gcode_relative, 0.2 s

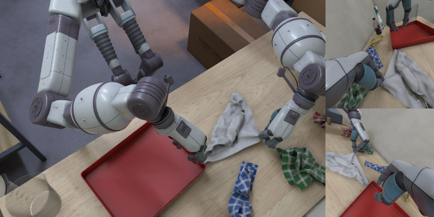R 844 -224 980, 0 1 -100, 93 38 0, 27, tips 22 34 153, 30 81 154, 6 82 154. L 940 43 909, -15 -8 -99, -46 89 0, 0, tips 19 -50 153, 30 -59 154, 4 -60 154. Base. Camera 1067 -472 1790, -41 29 -87, 58 81 0

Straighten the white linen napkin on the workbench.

T1 G91 G1 X0.0 Y0.0 Z0.0 A0.0 B0.0 C0.0 S26.9
T2 G91 G1 X8.0 Y6.7 Z-16.2 A-0.3 B0.8 C0.5 S0.0
